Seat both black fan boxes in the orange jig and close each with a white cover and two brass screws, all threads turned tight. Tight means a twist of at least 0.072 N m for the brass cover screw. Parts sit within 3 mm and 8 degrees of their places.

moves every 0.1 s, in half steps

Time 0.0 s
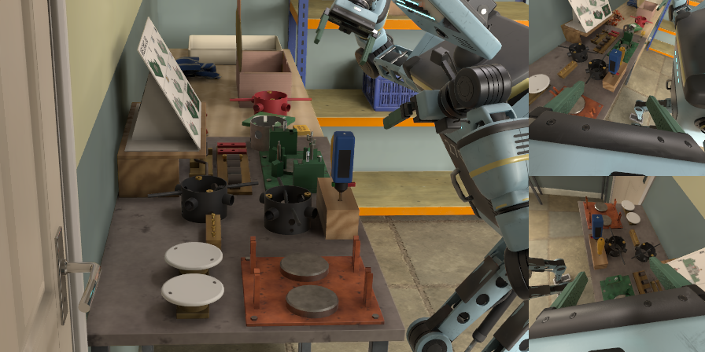C522 R548617750468565430409460504110e583639837 L575624635465555576593508536110e618659559

hold
L490506505500502500500
L478516512498504499500
L458528521499508498500
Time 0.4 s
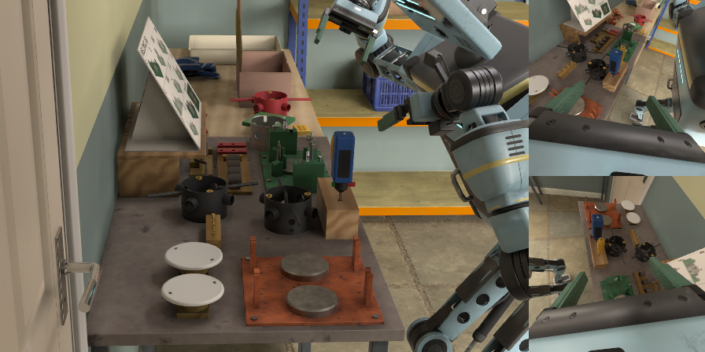C522 R548617750468565430409460504110e583639837 L572626637467556576594508534110e616659560

L443540531497512497500
L432548538495514496500
L427552541495514496500
L426554545495514496500
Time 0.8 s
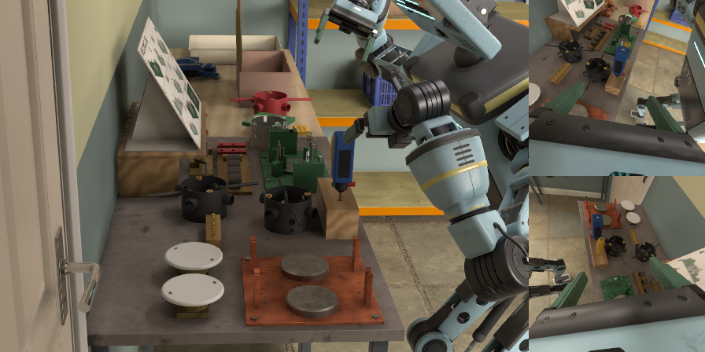C522 R548617750468565430409460504110e583639837 L557636645477559578597506524110e604664567

L426552547495512496500
L428552547495512496500
L427554549495512496500
L427554549494512498500
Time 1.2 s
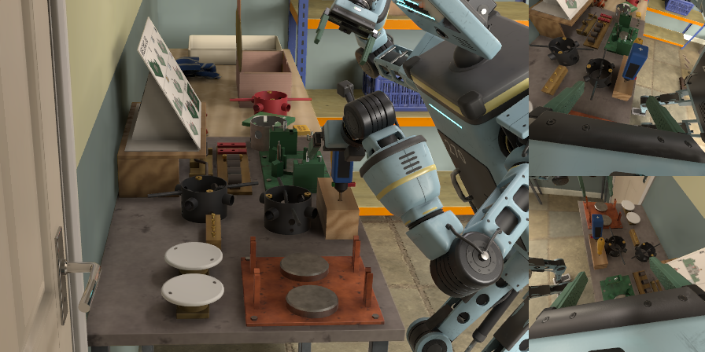C522 R548617750468565430409460504110e583639837 L541648656487562577599504514110e592668577

L429554550494512498500
L432554553494512498500
L435554556493512496500
L440554561492512498500
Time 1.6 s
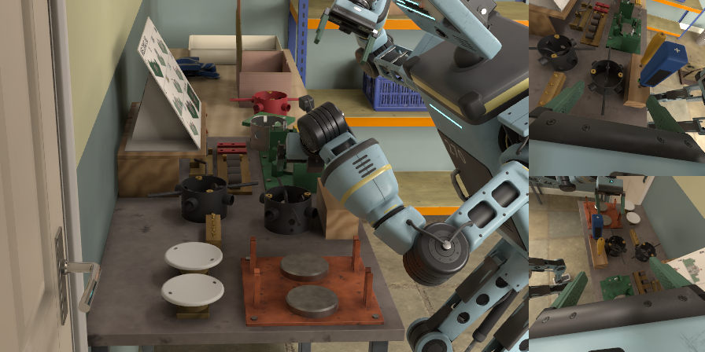C522 R548617750468565430409460504110e583639837 L527659667496566575600502504110e581669589

L445556565494512498500
L455554566494512498500
L469550564494512498500
L482540555494510498500
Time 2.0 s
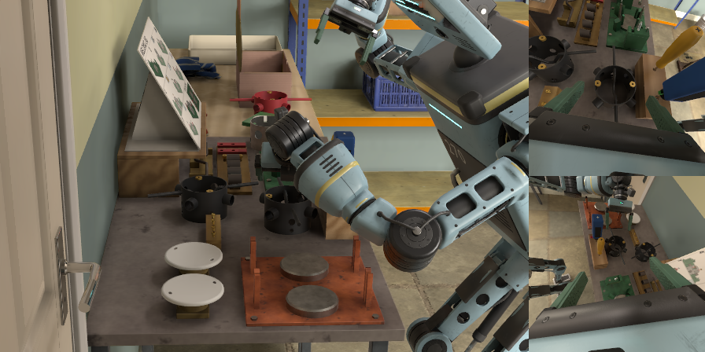C522 R548617750468565430409460504110e583639837 L519671681504569572600500494110e573669602

L491530543496506499500
L496520528498504501500
L500512515
L500504506
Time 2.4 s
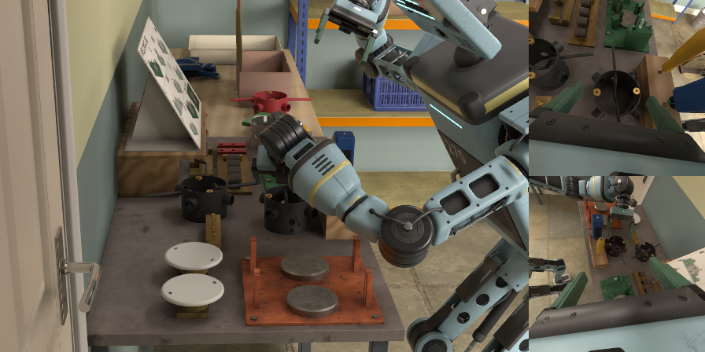C522 R548617750468565430409460504110e583639837 L518674687506571571600500491110e570669607

hold
hold
hold
Le497492495
Le496474478
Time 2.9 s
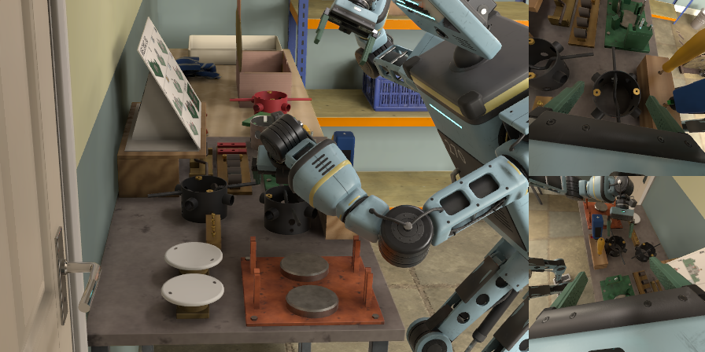C522 R548617750468564430409460504110e583639837 L518674687506571571600500491110e570669607

Le495458467
Le496452465
Le495448467
Le496448472
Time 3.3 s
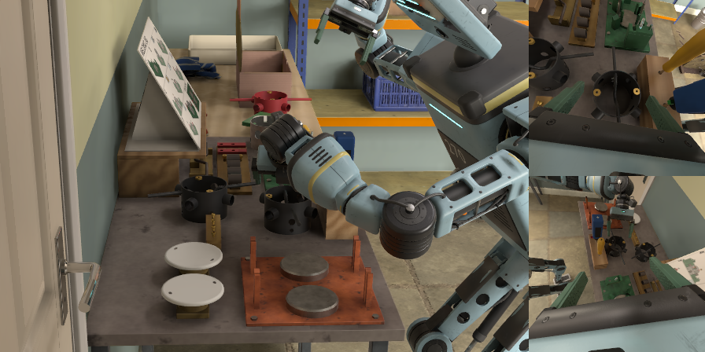C522 R548617750468565430409460504110e583639836 L518675687506571570600500491110e570659600

L498498499e497448476
Le496446480
Le497446482
Le498446487
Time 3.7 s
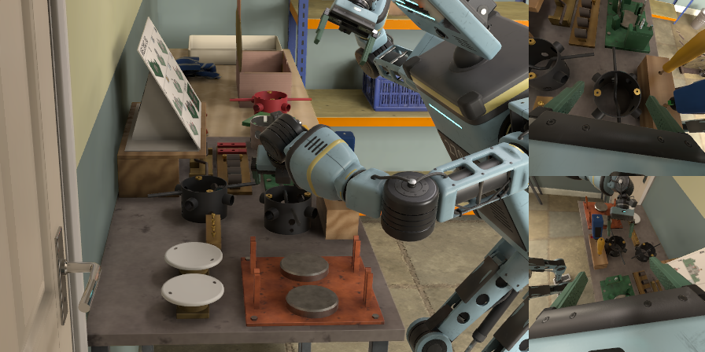C522 R548617750468565430409460504110e583639837 L518675687506571571600500491110e569648595

Le499448489
hold
hold
hold
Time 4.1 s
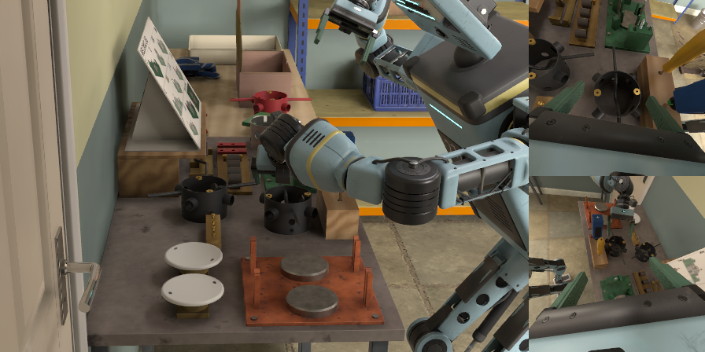C522 R548617750468565430409460504110e583639837 L518675687506570571600500491110e569641594

L504506507
L508514515
L511524520
L508532521
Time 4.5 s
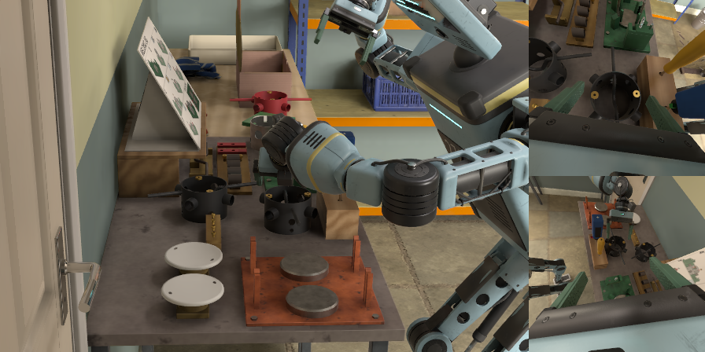C522 R548617750468564430409460504110e583639837 L519677689506571571600500491110e568642595

L505538518499502502500
L503540511e498512508
L501534504500500500500
L499524502
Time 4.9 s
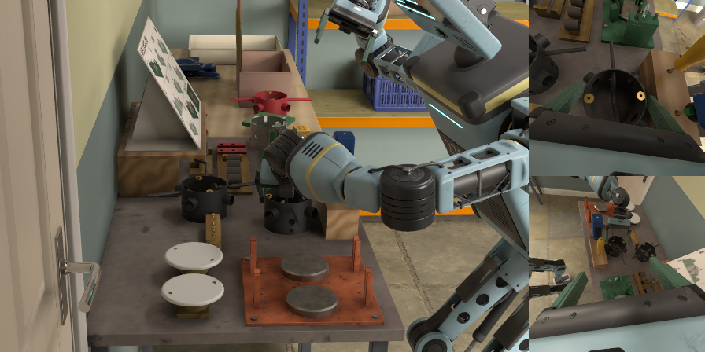C522 R548617750468564430409460504110e583639836 L520685692506571570600500491110e568646596

L500514500
L500506500
hold
L500502500500500500483
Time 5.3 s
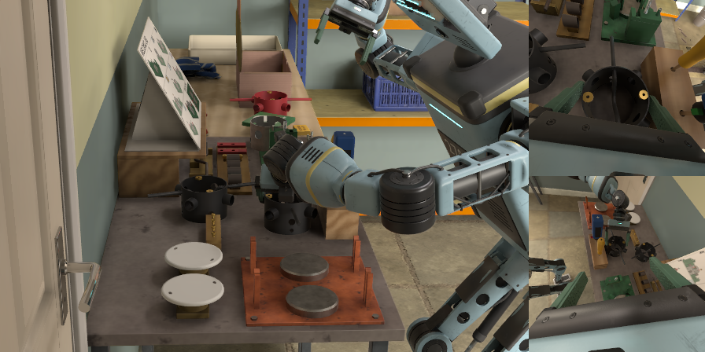C522 R548617750468565430409460504110e583639836 L520687692506571570600500491110e568647597

hold
hold
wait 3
L500492500
L500484500
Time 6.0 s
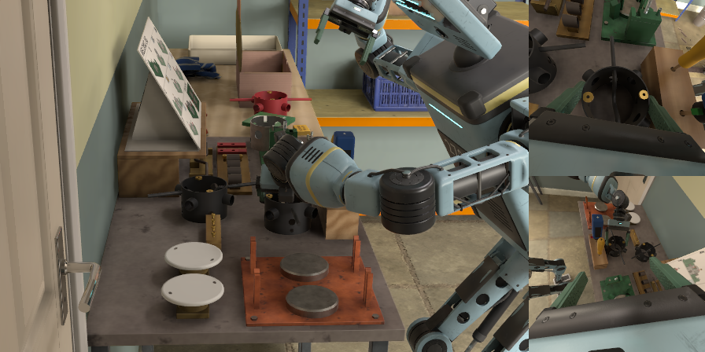C522 R548617750469565430409460504110e583639836 L520687692507571570600500491106e568647597

L500466500
L498454499500498500500
L493452489502490501500
L488460478502480501500
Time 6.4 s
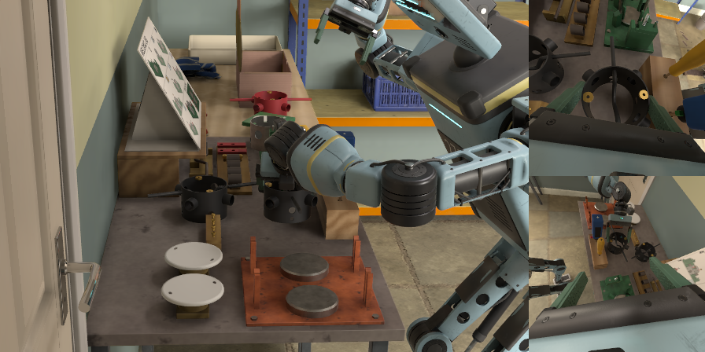C522 R548617750468564430409460504110e583639836 L519679691503571570600500496106e568643595

L483466458502470501500
L485472444502466501500
L491476431502466501500
L498482424500466500500
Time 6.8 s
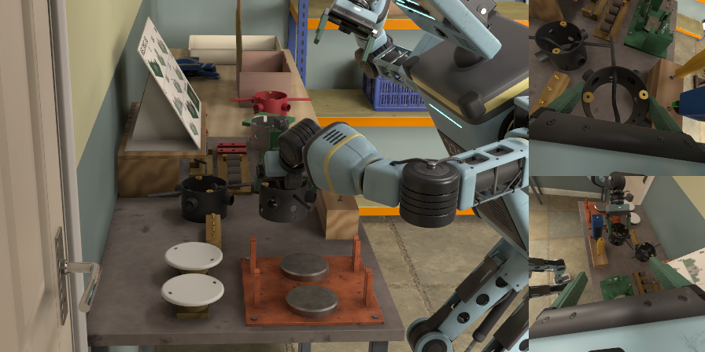C522 R548617750469564430409460504110e583639836 L516674678485571569598500521106e575638585

L501486419500464500500e551474440
L504488416500464500500e558474440
L507488414500466500500e560480445
L509488413502466501500e566484447
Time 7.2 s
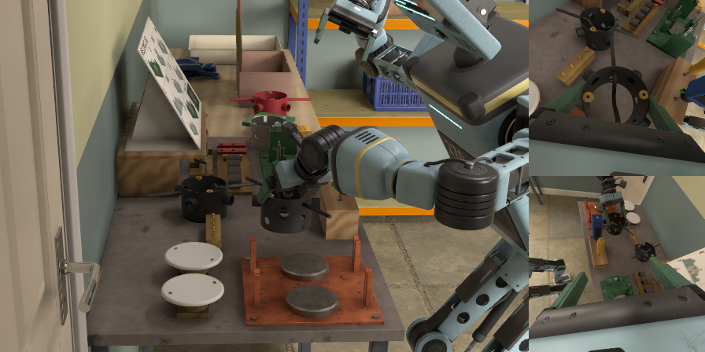C522 R548616750468564430409460504110e583639837 L517672660467571562588500547106e587633572

L511492414502466501500
L513496414500464500500
L514494412500464500500
L514494412500466500500
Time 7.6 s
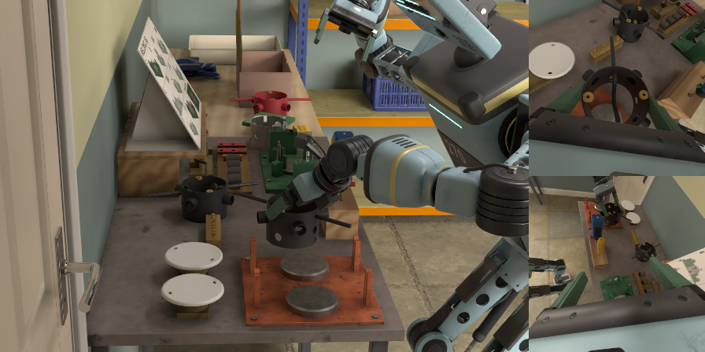C522 R548617750469564430409460504110e583639836 L520672641452571551573500569106e602631562

L511498414500466500500
L513500414500464500500e564496473
L515502415500464500500e563496477
L515504415500464500500e560502480
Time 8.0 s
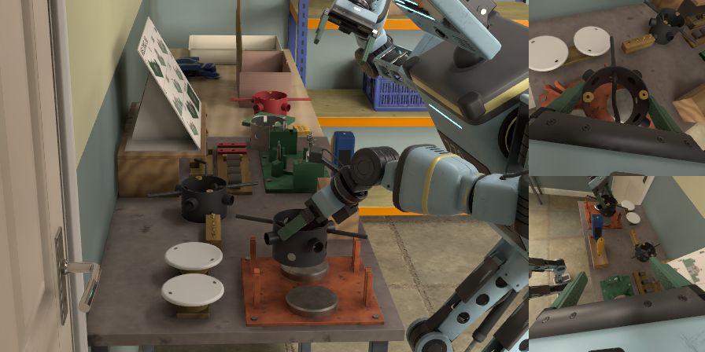C522 R548617750468564430409460504110e583639837 L522673622440571536551500586106e615631556

L516508417500464500500e554506487
L518510420500466500500e554506487
L516512425499468502500e547504491
L517518436500472500500
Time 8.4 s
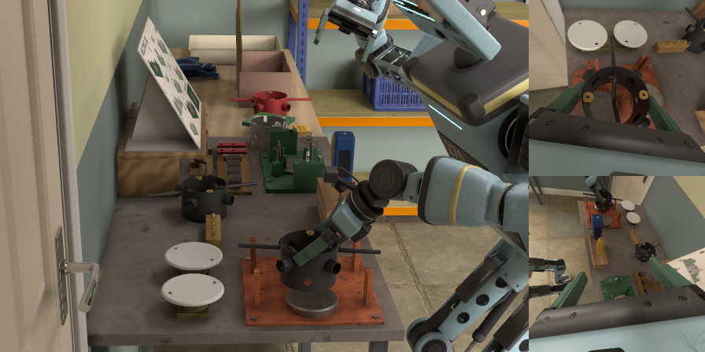C522 R548617750468565430409460504110e583639837 L526676605433571520528500596106e627633553

L513510450502478501500
L509508463500484500500
L504506478499490502500
L503502490
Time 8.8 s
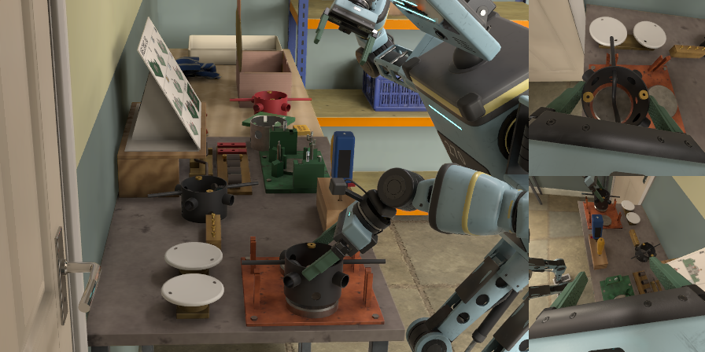C522 R548617750468565430409460504110e583639837 L527679598430571513518500598106e631634553

L503498497500498500500
hold
hold
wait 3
L501500504
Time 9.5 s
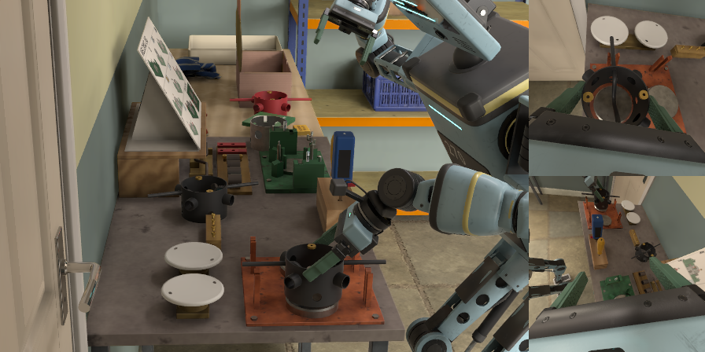C522 R548617750468565430409460504110e583639837 L527679598431571512517500599106e632634553

L500504506499502502500
L500508506
L501510504
L501514502
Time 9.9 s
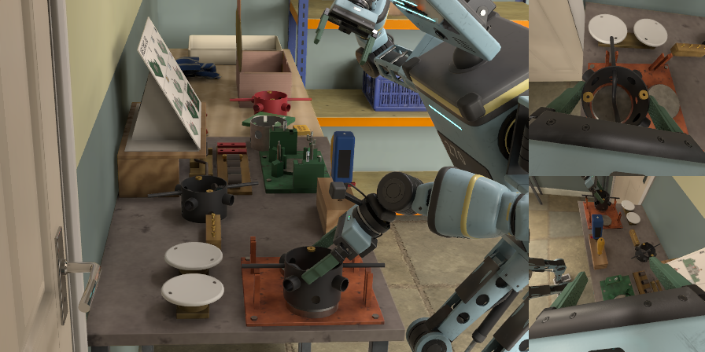C522 R548617750468565430409460504110e583639837 L527681599430571513518500598106e631635553

L502518501
L500516500
L502512501
L502506501
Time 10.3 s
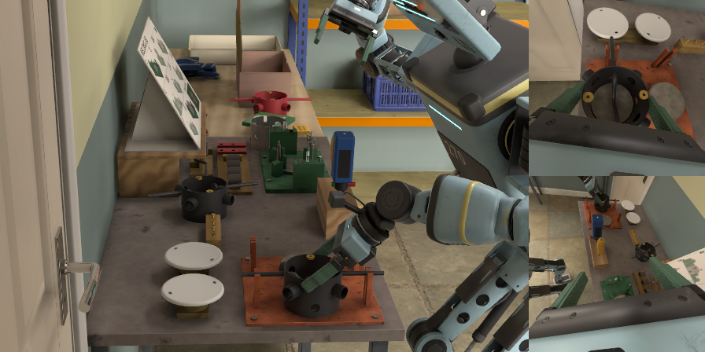C522 R548617750468565430409460504110e583639837 L527685599431571513518500598106e630636553

L502502501
hold
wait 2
L500502500500500500510
hold
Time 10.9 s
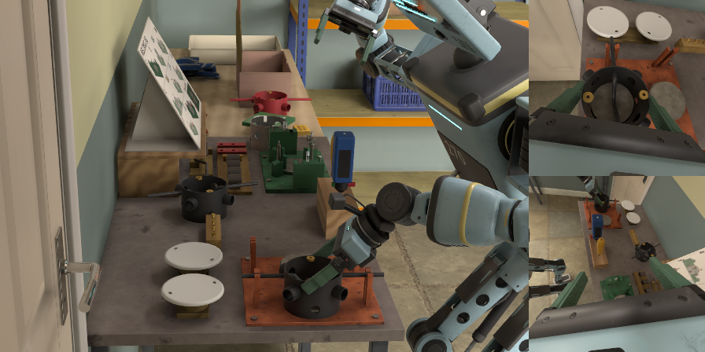C522 R548617750468565430409460504110e583639837 L527686599431571513518500598106e630636553

hold
hold
hold
hold
L500490500
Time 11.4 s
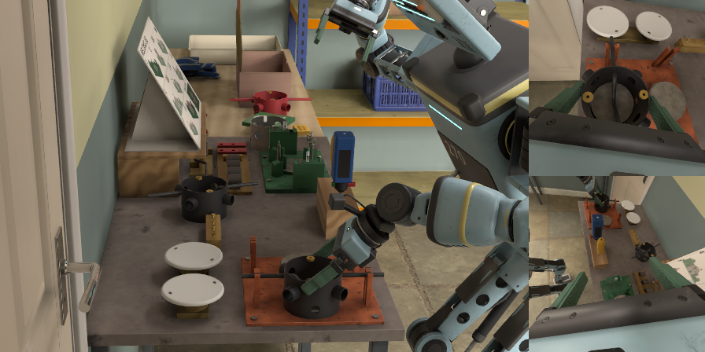C522 R548617750468564430409460504110e583639837 L527686599431571513518500598110e630636553

L500480500
L502466499
L501456502
L492456519500506500500
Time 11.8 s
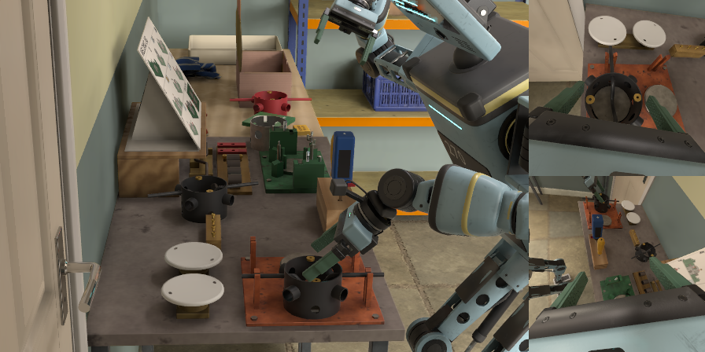C522 R548617750468564430409460504110e583639837 L527678600431571513518500598110e631635553

L477464537500512500500e463480506
L458476563501514498500e436482510
L444480583500516500500e413486520
L439490592500516500500
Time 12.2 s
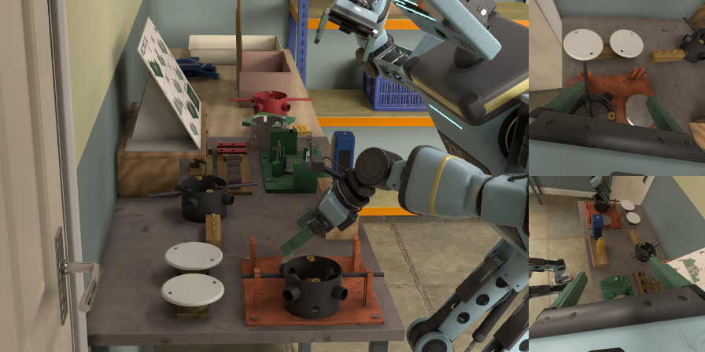C522 R548616750468565430409460504110e583639837 L517672614433571521529500596110e618631555

L437494592500516500500
L439498594501516498500
L442496596500514500500e406492551
L444498598498514499500e410490557
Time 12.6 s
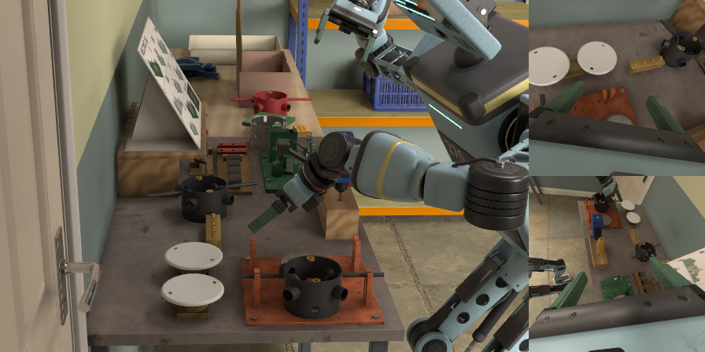C522 R548617750468565431409460504110e583639837 L504672635436572528540500592110e597630565

L444498598500514500500e415494562
L446498599500514500500e422498565
L448500597500512500500e427498570
L450500598500512500500e432500574
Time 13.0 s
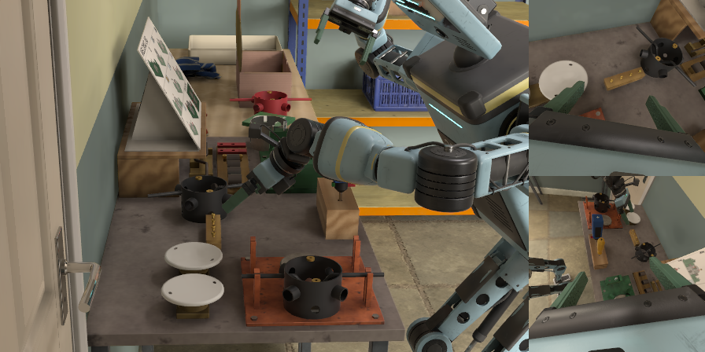C522 R548617750468565430409460504110e583639836 L493672656440572534549500587110e580629579

L451502600499512502500e437506577
L453504601499510502500e442506583
L455500601501510502500e447500588
L457502602502510501500
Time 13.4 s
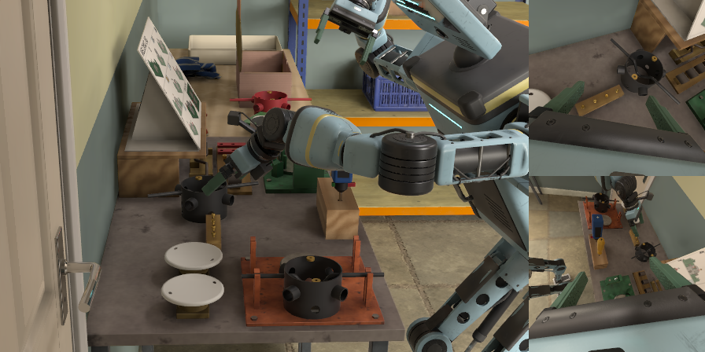C522 R548617750468565430409460504110e583639837 L482672678442572539556500583110e567630597

L458502600502510501500
L464502594499508502500
L469502583499506502500
L476502566501506502500
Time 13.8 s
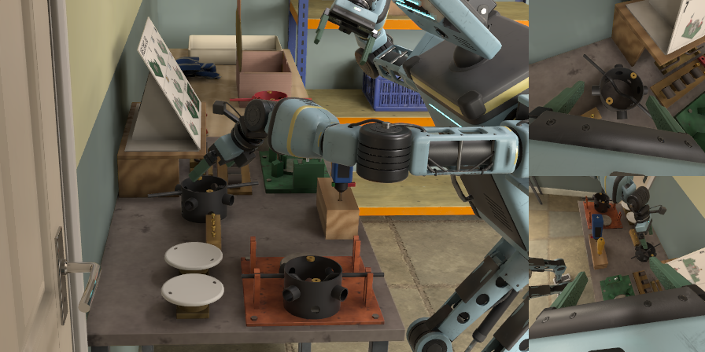C522 R548617750468565430409460504110e583639836 L475673698445572543561500579110e559632617

L484502547
L490500526
L494500513
L496500505
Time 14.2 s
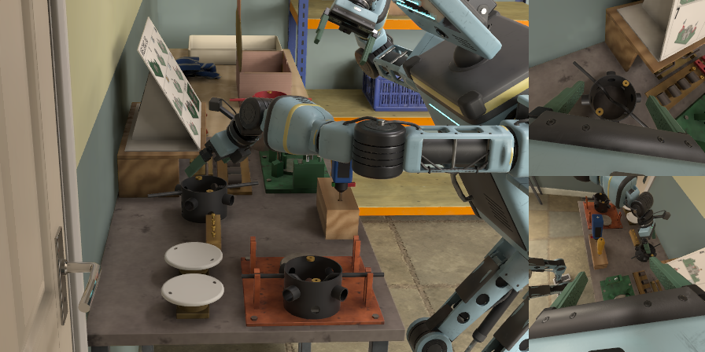C522 R548617750468565430409460504110e583639836 L473673703445571544562500579110e558633625

L499500502500502500500
hold
hold
hold
L498510499
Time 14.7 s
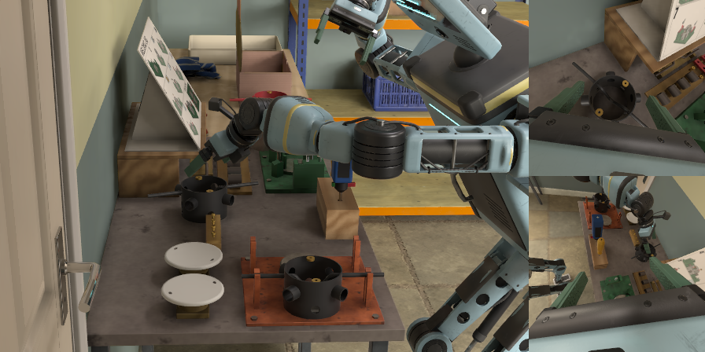C522 R548617750468564430409460504110e583639836 L473673703445571544562500578110e558633625

L496522501
L493534502
L493538504
L492540506
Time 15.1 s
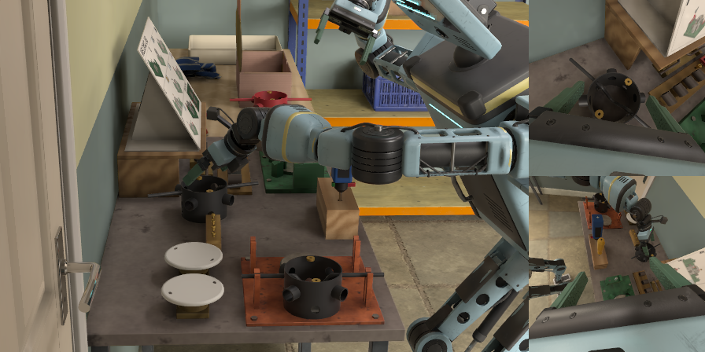C522 R548617750468564430409460504110e583639836 L471680704445571544562500578110e558637627

L492536506
L495530503
L498522499
L500512500
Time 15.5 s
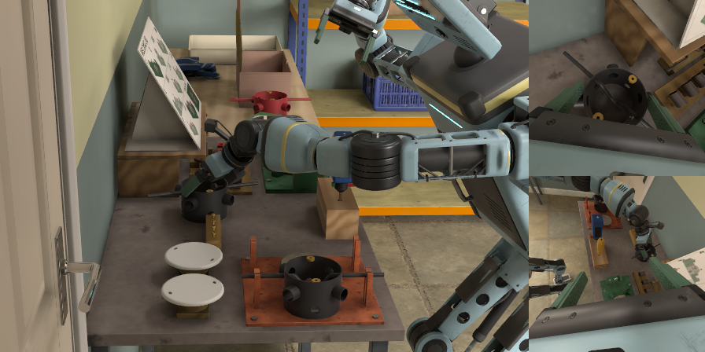C522 R548617750468565430409460504110e583639836 L470686705445571544562500578110e558641629

L502506501
L500502500
hold
L500500500
